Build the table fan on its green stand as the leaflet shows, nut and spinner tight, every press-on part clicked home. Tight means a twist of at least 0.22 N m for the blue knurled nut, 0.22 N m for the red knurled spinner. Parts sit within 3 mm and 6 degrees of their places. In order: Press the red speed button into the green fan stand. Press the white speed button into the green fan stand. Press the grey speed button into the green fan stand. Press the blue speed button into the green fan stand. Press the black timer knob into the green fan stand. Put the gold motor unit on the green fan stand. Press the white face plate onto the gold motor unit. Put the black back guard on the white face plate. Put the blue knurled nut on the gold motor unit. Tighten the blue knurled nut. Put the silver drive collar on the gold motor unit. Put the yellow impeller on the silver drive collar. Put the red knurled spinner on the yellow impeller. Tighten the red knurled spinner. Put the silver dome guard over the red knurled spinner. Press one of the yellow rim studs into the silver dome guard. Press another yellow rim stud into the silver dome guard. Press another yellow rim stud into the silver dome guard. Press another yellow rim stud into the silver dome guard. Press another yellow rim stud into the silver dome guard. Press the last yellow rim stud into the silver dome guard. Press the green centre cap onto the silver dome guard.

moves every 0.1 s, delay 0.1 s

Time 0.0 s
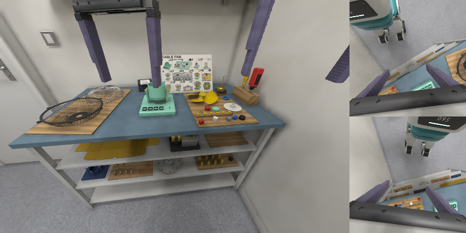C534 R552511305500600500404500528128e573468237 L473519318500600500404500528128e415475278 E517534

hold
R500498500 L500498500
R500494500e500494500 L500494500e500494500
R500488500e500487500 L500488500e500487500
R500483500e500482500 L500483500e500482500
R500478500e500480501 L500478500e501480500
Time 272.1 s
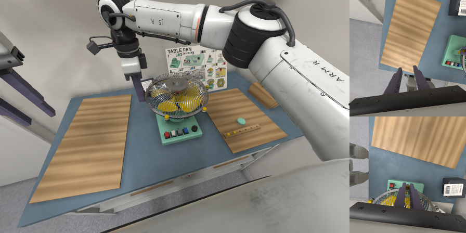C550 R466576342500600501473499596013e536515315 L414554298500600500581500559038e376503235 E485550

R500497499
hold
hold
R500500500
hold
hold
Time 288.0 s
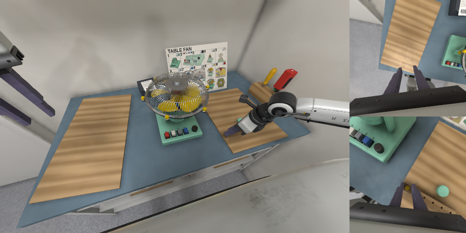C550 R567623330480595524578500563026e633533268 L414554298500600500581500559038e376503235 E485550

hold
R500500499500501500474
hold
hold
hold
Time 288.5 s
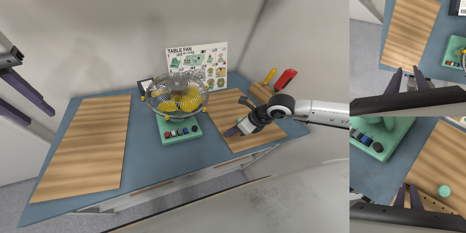C550 R567623330481595524579500562013e633533268 L414554298500600500581500559038e376503235 E485550

hold
hold
R500488500
R500474502
R498461510500502500500
R494454521500506500500
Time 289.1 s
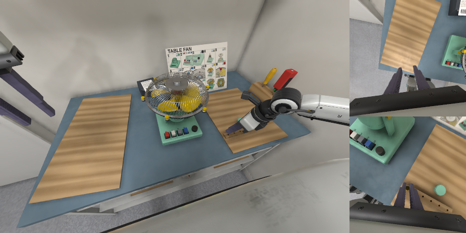C550 R567615331481595525579500561013e634533266 L414554298500600500581500559038e376503235 E485550

R491456533500510500500
R489462543500512499500
R487466549500514499500
R485469550500515500500e474491544
R481471549501516500500e470488543
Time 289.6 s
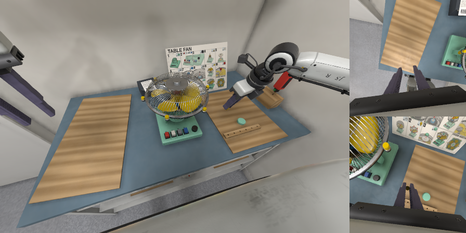C550 R561593352487595527590500543013e627531281 L414554298500600500581500559038e376503235 E485550

R478471548501516500500e466488542
R473471545501517499500e460487541
R467470541501517500500e454483539
R461470536501516500500e450483535
R457471532501516500500
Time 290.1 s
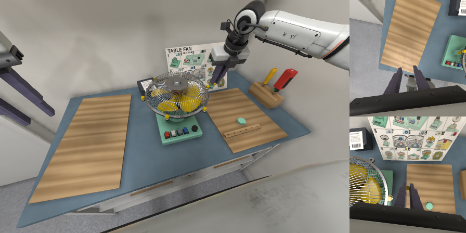C550 R546576377496596529599501513013e606523304 L414554298500600500581500559038e376502235 E485550

R454472527502516499500
R452474524502516499500
R451479523501516500500
R454487521501514500500
R468500515502510499500
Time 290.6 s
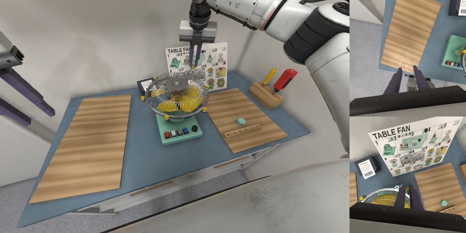C550 R517563391506596529598500480013e564514318 L414554298500600500581500559038e376503235 E485550

R484511508502505500500
R495511504
R499505502
R499501501500500500500
hold
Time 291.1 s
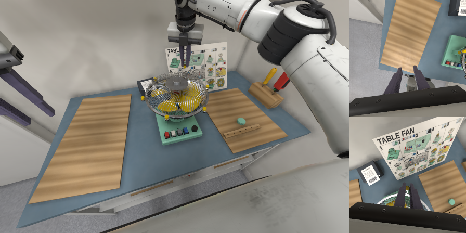C550 R513566394507595530597500475013e558515319 L414554298500600500581500559038e376503235 E485550

hold
hold
R499506495
R498511490
R498512489
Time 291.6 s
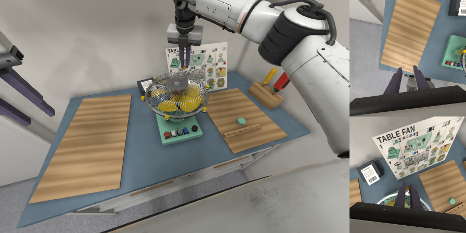C550 R512568392508595530597500475013e560516319 L414554298500600500581500559038e376503235 E485550

R498510490
R498508494
R499506498
R500505500
R500505500
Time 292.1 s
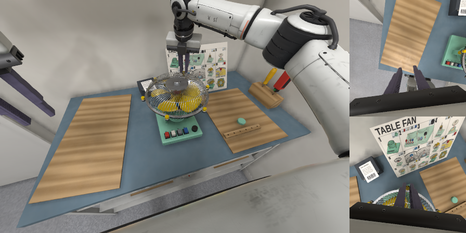C550 R511573389508595530597500475013e562518319 L414554298500600500581500559038e376503235 E485550

R501507500
R500510500
R500511500
R500511500
R500512500
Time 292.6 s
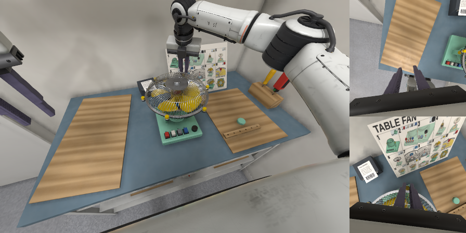C550 R511575389507595531597501475013e563519320 L414554298500600500581500559038e376503236 E485550

hold
R500507500
R500502500
R500500500
R500498500
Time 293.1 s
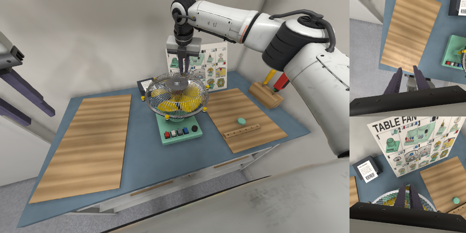C550 R512575389508595530597500475013e563519319 L414554298500600500581500559038e376503235 E485550

R500497500
hold
hold
R500500500
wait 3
R500500500500500500510
hold
hold
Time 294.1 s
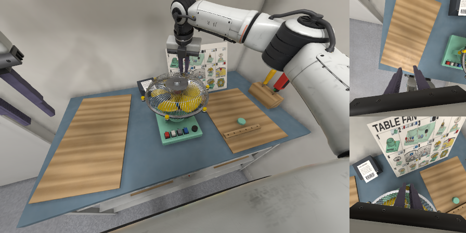C550 R512575389508595530597500475013e563519319 L414554298500600500581500559038e376503235 E485550

hold
hold
hold
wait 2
R503485500
R509474500499499500535
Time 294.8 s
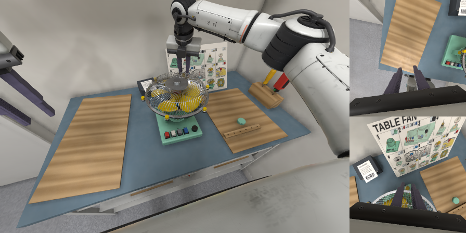C550 R512575389508595530597500475023e563519319 L414554298500600500581500559038e376503235 E485550

R529483499497497501500
R551503499495494501500
R561519500495493501500
R560528498494493501500
R556533493494493501500
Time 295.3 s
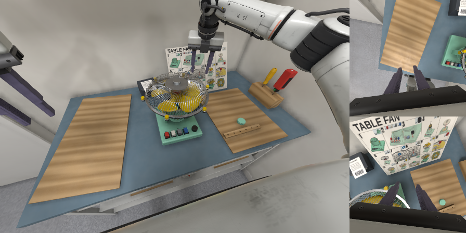C550 R537575388503597523599500485058e583521316 L414554298500600500581500559038e376503235 E485550

R554534488494493500500
R553535482494493500500
R551535477494493500500
R548535472494493500500
R546535468494494500500
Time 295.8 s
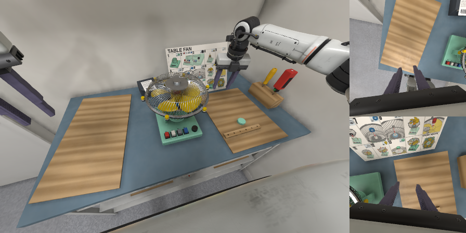C550 R566595378500599512600500499058e605530305 L414554298500600500581500559038e376503235 E485550

R544535464494494500500
R542534462495493500500
R540532462495493500500
R536530463495494500500
R527524470496496499500
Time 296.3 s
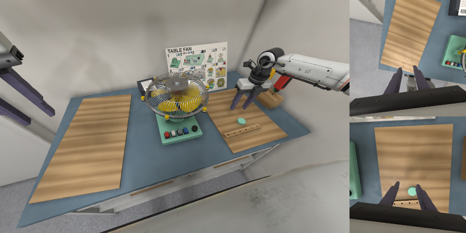C550 R589613357499600503599500512058e622535289 L414554298500600500581500559038e376503235 E485550

R519516479497497499500
R510508489498498500500
hold
hold
hold
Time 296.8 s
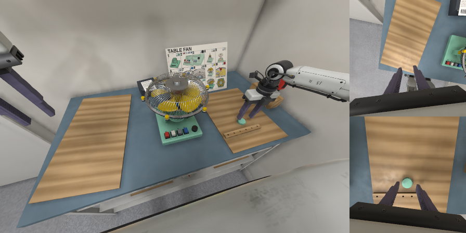C550 R594618352500600500599500515058e625535284 L414554298500600500581500559038e376503235 E485550

hold
R499509500
R498518500
R499521500
R499518500
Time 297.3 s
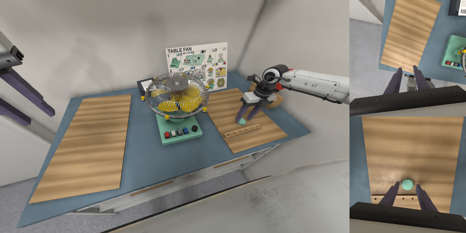C550 R594624352500600500599500515058e624536286 L414554298500600500581500559038e376503235 E485550

R500511500
hold
hold
R500499500500500500472
hold
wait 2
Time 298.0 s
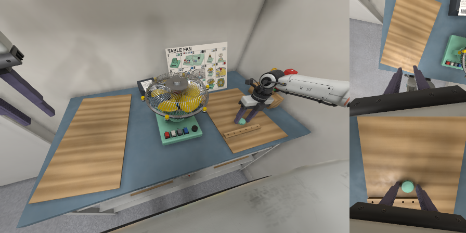C550 R594626352500600500599500515057e624537286 L414554298500600500581500559038e376503235 E485550

hold
hold
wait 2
R500488500
R499474500e503492497
R496459500e503488497
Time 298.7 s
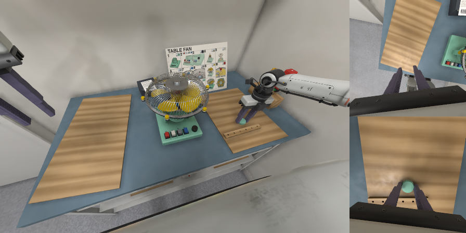C550 R594623352500600500599500515043e625535285 L414554298500600500581500559038e376503235 E485550

R492448499
R487443498
R481444498
R473447498
R466450497
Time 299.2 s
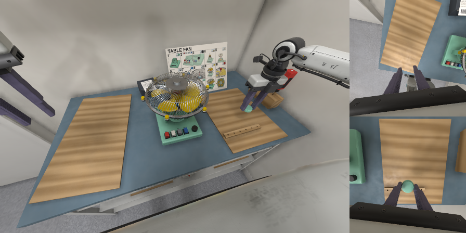C550 R586594351500600501599500515043e624530286 L414554298500600500581500559038e376503235 E485550

R460455496
R455460495e481483522
R451465495e477482524
R448469496
R445475495
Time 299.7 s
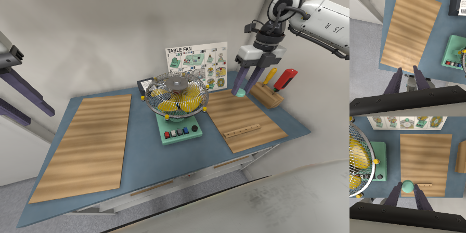C550 R562570349500600500599500515043e612521299 L414554298500600500581500559038e376502235 E485550

R444478495
R443480494e464479522
R442481495e461476519
R442481495e458476516
R442483494e456475512
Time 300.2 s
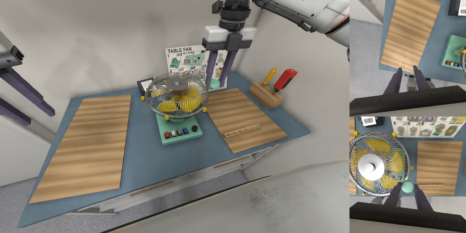C550 R531559345501600500599499515043e591511311 L414554298500600500581500559038e376503235 E485550

R444487494e455480510
R448492495e457488509
R463501497
R480509499
R492509500
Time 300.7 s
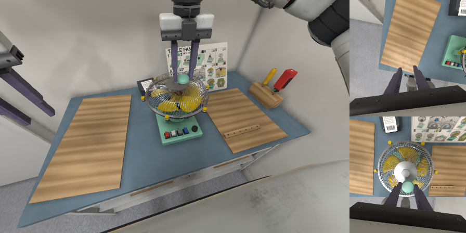C550 R505555343501600500599499515043e572505315 L414554298500600500581500559038e376503235 E485550

hold
hold
hold
R499502510
R497504519
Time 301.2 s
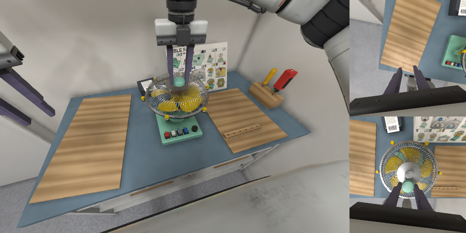C550 R504557343500600500599500515043e572506315 L414554298500600500581500559038e376503235 E485550

R496505522
R497505519
R498504511
R500503504
R500504501
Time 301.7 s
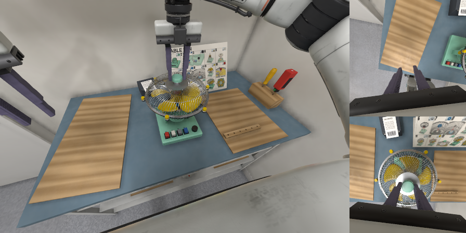C550 R502559352500600500599500515043e566507316 L414554298500600500581500559038e376503235 E485550

R500505500
R500507499
R500509500
R500509500
R500509500
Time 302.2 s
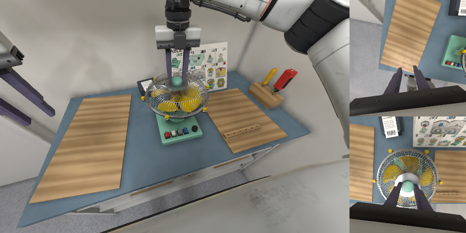C550 R502562352500600500599500515043e567509317 L414554298500600500581500559038e376503235 E485550

R500510500
hold
R500505500
R500502500
R500499500
R500497500
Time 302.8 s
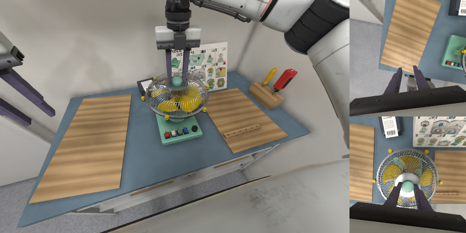C550 R502562352500600500599500515043e567509317 L414554298500600500581500559038e376503235 E485550

hold
R500497500
hold
hold
R500500500
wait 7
R500500500500500500511
hold
hold
hold
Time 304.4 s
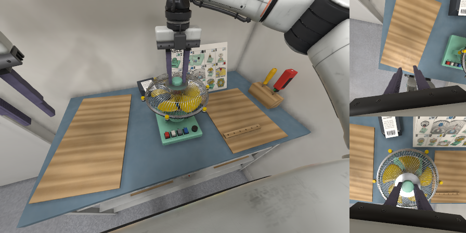C550 R502563352500600500599500515043e567509317 L414554298500600500581500559038e376503235 E485550

hold
hold
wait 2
R506489499
R515479498500500500486
R535482497
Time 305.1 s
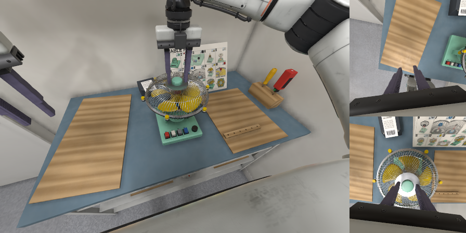C550 R504559352500600500599500515054e570507316 L414554298500600500581500559038e376503235 E485550

R554490496
R565495495
R566497494
R565499493
R565500494499500499500
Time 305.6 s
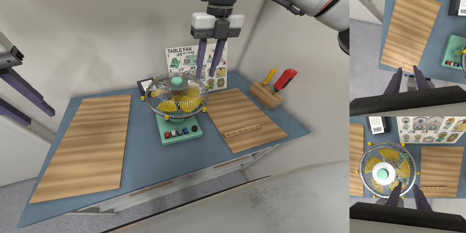C550 R535555349499600501599501515040e598510307 L414554298500600500581500559038e376503235 E485550

R566500494
R566499494
R564499494e533508471
R560500494
R546500496
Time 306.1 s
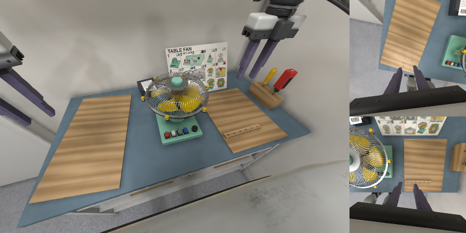C550 R571554346499600500599501515040e618516292 L414554298500600500581500559038e376503235 E485550

R532500498
R515499499
R504499499
R500500500
hold
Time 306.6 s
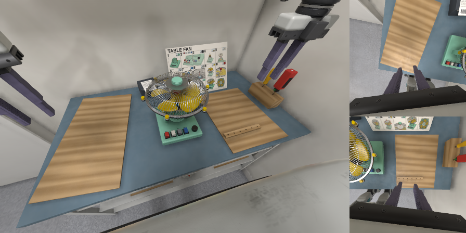C550 R583554345500600500599500515040e621518288 L414554298500600500581500559038e376503235 E485550

hold
hold
hold
hold
hold
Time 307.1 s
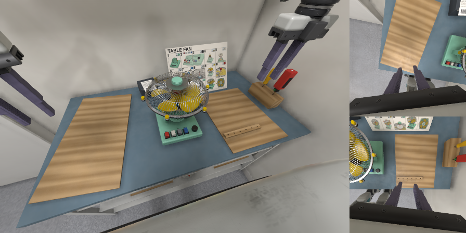C550 R583554345500600500599500515040e621518288 L414554298500600500581500559038e376503235 E485550

hold
hold
hold
hold
hold
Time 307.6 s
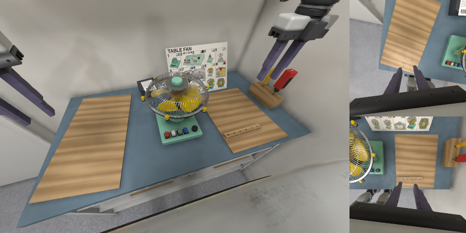C550 R582554345500600500599500515040e621518288 L414554298500600500581500559038e376503235 E485550

done
